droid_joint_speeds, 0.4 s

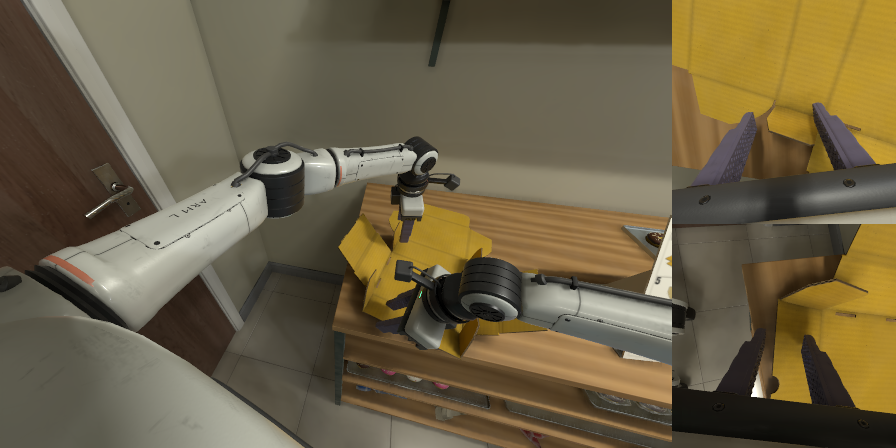R joints 87 23 -104 109 73 -52 4, 412 51 866, 15 41 -90, 99 -7 13, 44. L joints 87 6 -94 41 82 -72 -31, 681 96 893, 26 0 -97, -90 -37 -24, 69. Torso joints 365. Base. Head 28 41. Camera 145 39 1343, 67 35 -66, 47 -89 0

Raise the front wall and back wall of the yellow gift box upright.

[-0.07, -0.03, -0.08, 0.01, -0.41, 0.01, 0.26, 0.69, -0.06, 0.09, -0.03, 0.20, -0.06, 0.06, 0.13, 0.46, 0.000, 0.000, 0.000, 0.000, 0.00, 0.00]
